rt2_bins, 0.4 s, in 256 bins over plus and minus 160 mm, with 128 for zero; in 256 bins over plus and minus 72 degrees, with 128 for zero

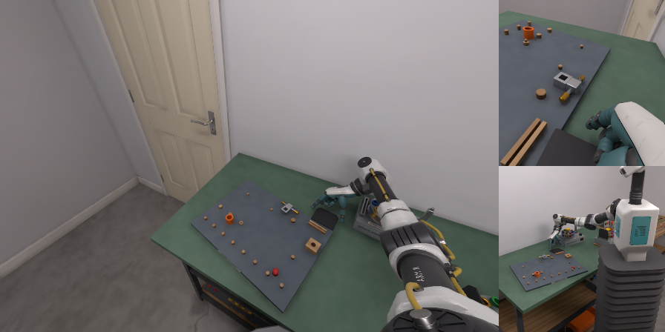R 411 -510 896, -23 37 -90, 86 51 0, 71, tips 15 -12 123, 15 105 124, 6 43 74, -10 40 66, -22 39 59. Base. Head -22 38. Camera 75 -39 1524, 72 -29 -62, -38 -93 0

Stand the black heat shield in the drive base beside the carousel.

0 128 129 115 128 128 128 66 128 128 128 128 128 128 128 128 128 128 128 128 128 128 128 128 128 128 128 128
